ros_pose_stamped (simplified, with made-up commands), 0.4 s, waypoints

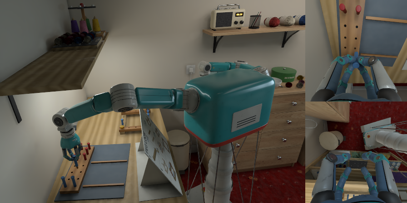R 366 -136 147, -2 1 -100, -50 87 2, 40, tips 0 -27 123, 27 0 123, 0 26 123, -26 0 123. L 143 785 147, 0 0 -100, 41 -91 0, 7, tips 0 10 122, 10 0 122, 0 -10 122, -10 0 122. Base. Camera -718 775 792, 81 -38 -44, -45 -89 -5
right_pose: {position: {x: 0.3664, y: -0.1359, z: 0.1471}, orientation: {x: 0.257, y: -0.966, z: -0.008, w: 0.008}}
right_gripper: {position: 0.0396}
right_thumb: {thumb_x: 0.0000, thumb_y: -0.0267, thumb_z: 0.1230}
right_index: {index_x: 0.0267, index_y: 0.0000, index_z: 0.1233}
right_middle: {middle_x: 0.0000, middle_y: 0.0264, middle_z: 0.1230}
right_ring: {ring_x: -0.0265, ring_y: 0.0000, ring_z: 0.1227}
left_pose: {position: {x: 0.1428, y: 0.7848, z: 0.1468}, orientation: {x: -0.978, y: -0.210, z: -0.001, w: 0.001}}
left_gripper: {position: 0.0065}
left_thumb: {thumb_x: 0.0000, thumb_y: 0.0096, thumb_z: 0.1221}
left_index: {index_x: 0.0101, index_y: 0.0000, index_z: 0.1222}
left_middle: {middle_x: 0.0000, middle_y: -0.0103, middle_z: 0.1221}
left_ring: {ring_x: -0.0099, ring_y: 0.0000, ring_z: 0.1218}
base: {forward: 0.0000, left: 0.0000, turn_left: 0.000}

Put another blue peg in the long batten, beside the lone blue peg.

right_pose: {position: {x: 0.3668, y: -0.1358, z: 0.1470}, orientation: {x: 0.257, y: -0.966, z: -0.008, w: 0.009}}
right_gripper: {position: 0.0398}
right_index: {index_x: 0.0268, index_y: 0.0000, index_z: 0.1232}
right_middle: {middle_x: 0.0000, middle_y: 0.0263, middle_z: 0.1230}
right_ring: {ring_x: -0.0269, ring_y: 0.0000, ring_z: 0.1229}
left_pose: {position: {x: 0.2565, y: 0.6765, z: 0.1549}, orientation: {x: -0.978, y: -0.210, z: -0.001, w: 0.001}}
left_gripper: {position: 0.0000}
left_thumb: {thumb_x: 0.0000, thumb_y: -0.0050, thumb_z: 0.1129}
left_index: {index_x: -0.0115, index_y: 0.0000, index_z: 0.1079}
left_middle: {middle_x: 0.0000, middle_y: 0.0115, middle_z: 0.1079}
left_ring: {ring_x: 0.0101, ring_y: 0.0000, ring_z: 0.1088}
base: {forward: 0.0000, left: 0.0000, turn_left: 0.001}
